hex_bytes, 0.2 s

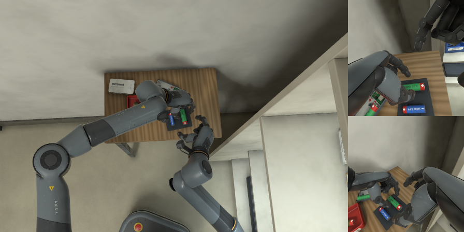R 75 1058 218, -44 77 47, 79 8 61, 47, tips 17 3 124, 27 89 125, 6 44 75, -13 40 66. L 54 1126 288, 12 95 -29, -86 -5 -51, 18, tips 17 -23 123, 26 -70 125, 6 -44 75, -13 -40 67. Base. Camera 1176, 2 97 24, 100 -2 0

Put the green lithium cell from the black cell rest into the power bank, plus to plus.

80080080080080080082F8008008008008008008008008008008008008008008007F6806807D02800800800800800800800800800800800800800800800
